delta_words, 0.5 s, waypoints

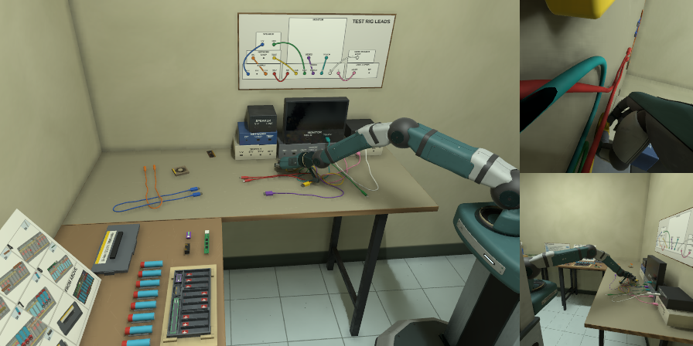R 130 807 1434, -8 53 85, -100 -3 -8, 4, tips 18 34 106, 18 61 108, 6 44 68. Base. Camera 1633, 1 51 86, 100 -2 0

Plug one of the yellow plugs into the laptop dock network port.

R up 29 away 1 tipaway 0 close 4t500508497i501493497m500500497 B500500500
